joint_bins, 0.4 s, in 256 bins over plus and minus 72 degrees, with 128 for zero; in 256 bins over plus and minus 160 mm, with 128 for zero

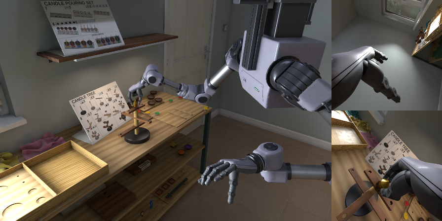R joints 21 25 94 14 -80 18, 573 -450 248, 0 0 -100, 96 -30 0, 23, tips 14 27 124, 22 66 126, 5 64 125, -12 41 57, -27 39 52. L joints -51 28 135 -74 -40 68, 314 365 309, 59 53 -61, -77 13 -62, 96, tips 15 12 123, 26 -105 124, 5 -106 125, -16 -106 122, -40 -102 103. Torso joints 561. Base. Camera 533 898 851, -10 -89 -44, -99 10 1

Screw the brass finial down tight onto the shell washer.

143 107 105 70 107 194 22 128 128 128 128 128 128 128 128 128 128 129 127 128 128 128 128 128 128 128 128 128 255 128 128 128 128 128 128 128 128 128 128 128 128 128 128 128 128 128 128 128
